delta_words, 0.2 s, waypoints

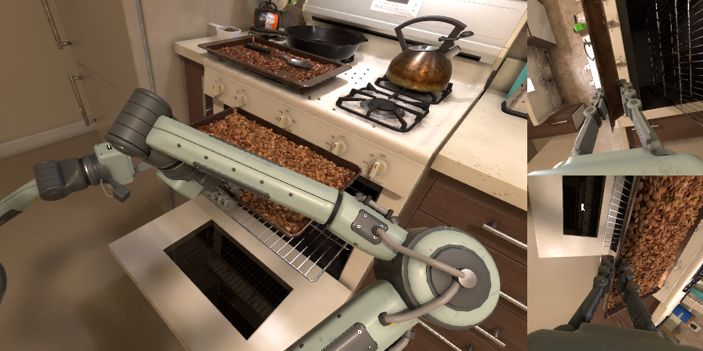R -31 364 381, 38 82 43, 54 -57 62, 8. L -165 372 533, 83 1 56, -1 100 -1, 18. Camera 1220, 5 63 77, 100 -9 0

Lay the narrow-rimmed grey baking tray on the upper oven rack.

R down 17 near 1 tipaway 1 tipright 1 close 8 L down 18 near 1 tipright 1 close 17
